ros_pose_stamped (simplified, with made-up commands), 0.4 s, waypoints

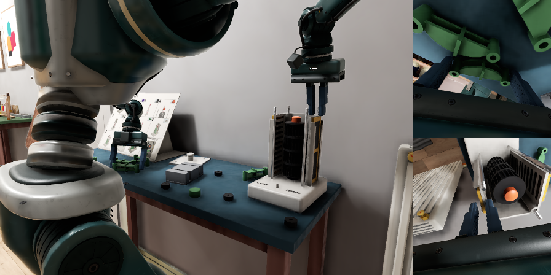R 469 -229 234, 20 2 -98, -9 100 0, 14. L 222 328 21, -31 -22 -92, 59 -81 0, 99. Base. Camera -184 -521 285, 67 72 -18, 73 -68 0
right_pose: {position: {x: 0.4688, y: -0.2292, z: 0.2338}, orientation: {x: -0.047, y: 0.994, z: 0.007, w: 0.103}}
right_gripper: {position: 0.0143}
left_pose: {position: {x: 0.2222, y: 0.3276, z: 0.0212}, orientation: {x: 0.933, y: 0.305, z: -0.184, w: 0.060}}
left_gripper: {position: 0.0994}
base: {forward: 0.0000, left: 0.0000, turn_left: 0.000}

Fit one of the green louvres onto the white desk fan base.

right_pose: {position: {x: 0.4676, y: -0.2651, z: 0.2984}, orientation: {x: -0.198, y: 0.977, z: 0.014, w: 0.077}}
left_pose: {position: {x: 0.2435, y: 0.2660, z: 0.0934}, orientation: {x: 0.973, y: 0.126, z: -0.192, w: 0.026}}
left_gripper: {position: 0.0970}
base: {forward: -0.0001, left: 0.0002, turn_left: 0.000}
